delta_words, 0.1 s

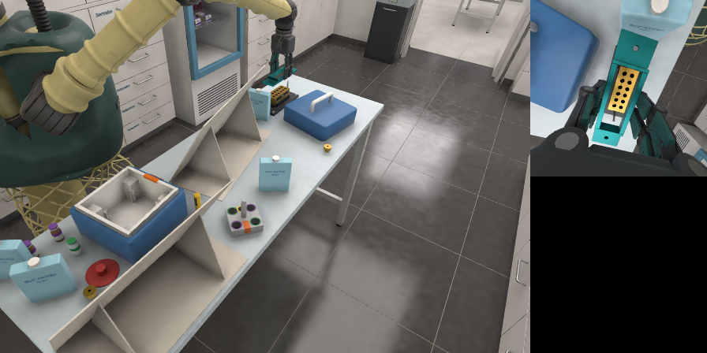R 90 616 1335, 0 100 -1, -83 0 56, 49. Base. Camera 1589, 3 67 75, 100 -4 0

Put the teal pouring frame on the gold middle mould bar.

R left 4 down 9 away 9 tipaway 0 close 10 B500500500
